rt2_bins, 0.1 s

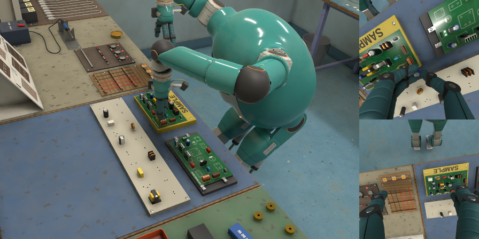R 362 -86 206, 0 0 -100, 0 100 0, 126, tips 0 -75 146, 12 74 147, -12 74 147. L 458 168 81, -1 -4 -100, 41 91 -4, 3, tips 0 10 145, 12 -10 147, -12 -9 146. Base. Camera 802 1104 834, -32 -72 -61, -93 37 5

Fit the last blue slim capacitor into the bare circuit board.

0 128 128 128 128 128 128 0 128 128 128 128 128 128 128 128 128 115 145 128 128 128 128 255 128 128 128 128 128 128 128 128 128 128 128 128
